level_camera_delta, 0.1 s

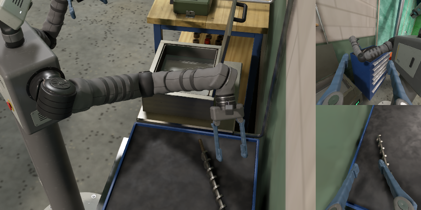R 198 1023 825, 10 77 -62, -99 0 -15, 65. L -305 804 1409, 47 8 -88, -87 17 -46, 124. Camera 2056, -3 69 72, 100 4 0

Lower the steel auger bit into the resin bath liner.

R468502493 L500500500
